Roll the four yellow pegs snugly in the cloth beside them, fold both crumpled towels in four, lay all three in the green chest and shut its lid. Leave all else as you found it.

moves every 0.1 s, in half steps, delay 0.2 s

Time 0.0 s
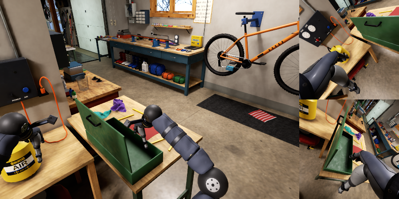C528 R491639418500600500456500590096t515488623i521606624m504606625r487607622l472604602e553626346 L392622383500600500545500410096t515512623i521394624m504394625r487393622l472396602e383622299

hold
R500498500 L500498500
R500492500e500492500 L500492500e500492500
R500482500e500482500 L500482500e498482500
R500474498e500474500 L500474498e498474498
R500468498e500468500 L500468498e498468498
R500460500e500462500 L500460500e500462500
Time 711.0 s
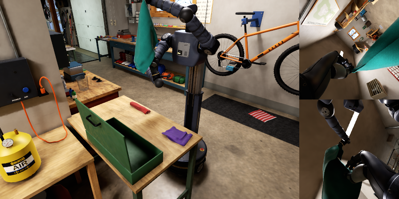C528 R499574562442426466523445580008t516534625i521556626m504557625r487557621l472558609e500620635 L493486562532493406595500532000t515452623i524445627m503455624r488453622l472451609e565513580

Rt499506500i500494499m500495500r500495500l500494500
Rt500506500i500493499m500495500r500495500l500495500
Rt500508499m500495500r500495500
Rt500509499m500495500r500496500
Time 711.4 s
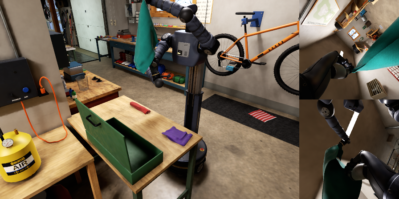C528 R499574562442426466523445580000t515538625i521552626m504552626r487552622l472551610e500620635 L493486562532493406595500532000t515452623i524445627m503455624r488453622l472451609e565513580

Rt501512496i499493497m500497498r500497500
Rt503525490i498487494m501494496
Rt504538483i497480491m501489494
Rt505540482i497481491m501489495
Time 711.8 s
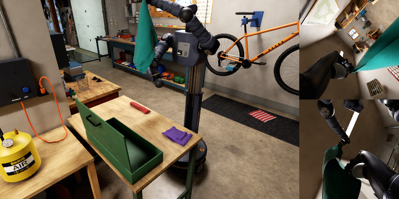C528 R499574562442426466523445580000t514538626i522550625m504550626r487547622l472549610e500620635 L493486562532493406595500532000t515452623i524445627m503455624r488453622l472451609e565513580

hold
hold
hold
hold
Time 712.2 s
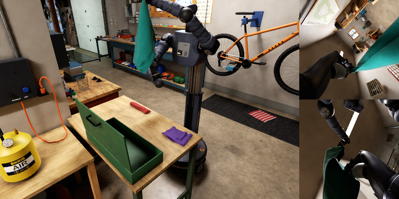C528 R499574562442426466523445580000t516541626i523551626m505548626r487547622l472549610e500620635 L493486562532493406595500532000t515452623i524445627m503455624r488453622l472451609e565513580

hold
hold
hold
hold
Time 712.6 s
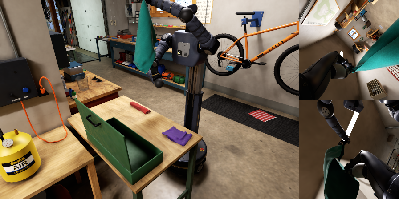C528 R499574562442426466523445580000t516541626i523551626m506548626r487547622l472549610e500620635 L493486562532493406595500532000t515452623i524445627m503455624r488453622l472451609e565513580

hold
hold
hold
hold
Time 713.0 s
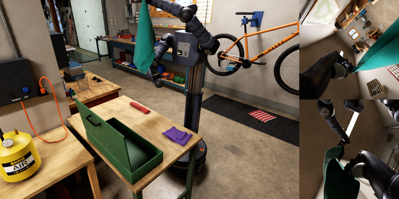C528 R499574562442426466523445580000t516541626i523551626m506548626r487547622l472549610e500620635 L493486562532493406595500532000t515452623i524445627m503455624r488453622l472451609e565513580

hold
hold
hold
hold
hold
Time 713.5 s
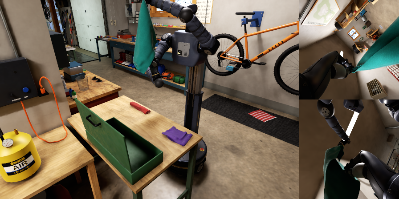C528 R499574562442426466523445580000t516541626i523551626m506548626r487547622l472549610e500620635 L493486562532493406595500532000t515452623i524445627m503455624r488453622l472451609e565513580

hold
hold
hold
hold
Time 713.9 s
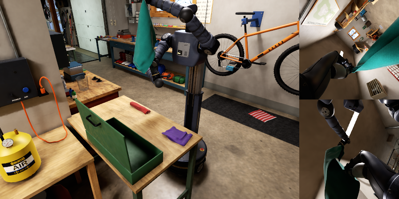C528 R499574562442426466523445580000t516541626i523551626m506548626r487547622l472549610e500620635 L493486562532493406595500532000t515452623i524445627m503455624r488453622l472451609e565513580

hold
hold
hold
hold
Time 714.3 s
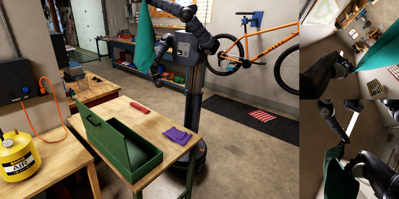C528 R499574562442426466523445580000t516541626i523551626m506548626r487547622l472549610e500620635 L493486562532493406595500532000t515452623i524445627m503455624r488453622l472451609e565513580

hold
hold
hold
hold
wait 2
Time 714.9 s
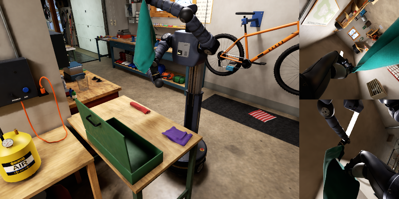C528 R499574562442426466523445580000t516541626i523551626m506548626r487547622l472549610e500620635 L493486562532493406595500532000t515452623i524445627m503455624r488453622l472451609e565513580

hold
hold
hold
hold
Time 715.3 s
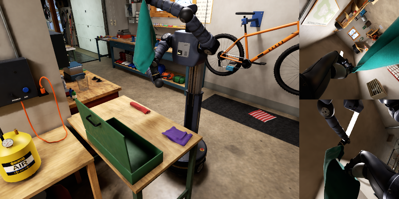C528 R499574562442426466523445580000t516541626i523551626m506548626r487547622l472549610e500620635 L493486562532493406595500532000t515452623i524445627m503455624r488453622l472451609e565513580

R498500504502498498500 L504500498502500502500
R495500509504496496500e500516516 L508504495506500503500e510492499
R488500517505492491500e500528532 L511510493511498507500e516488496
R483498524509488487500e491528543 L517512490515498510500e515490490
R477498529510484485500 L519516490519498512500e516492484
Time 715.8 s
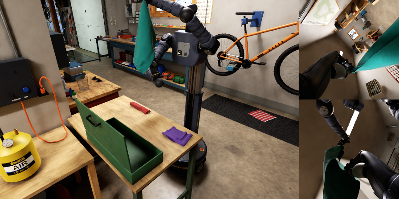C528 R498574563441428464520443580000t516541626i523551626m506548626r487547622l472549610e500624639 L494487561532496405595500532000t515452623i524445627m503455624r488453622l472451609e566512579

R477498531512484485500 L521522488522498514500e520490482
R477498531512484485500 L519528486522498514500e524490479
R477500531512482483500 L518530484520498514500e524492479
R477500531512482483500 L518534484520498514500e521496474
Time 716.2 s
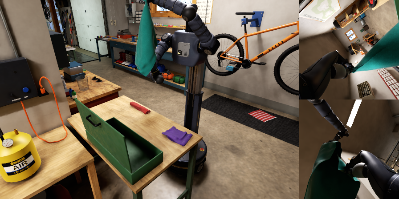C528 R493574569438439451504435576000t516541626i523551626m506549626r487547622l472549610e495628650 L498492558533513407594505534000t515452623i524445627m503455624r488453622l472451609e570509575

R477502531512484485500 L521536486522498514500e521498472
R477504529512484485500 L519540488522498516500e523496473
R477506529512484483500 L517542488522498516500e525494473
R479506528510484483500 L517544488520498514500e527494473
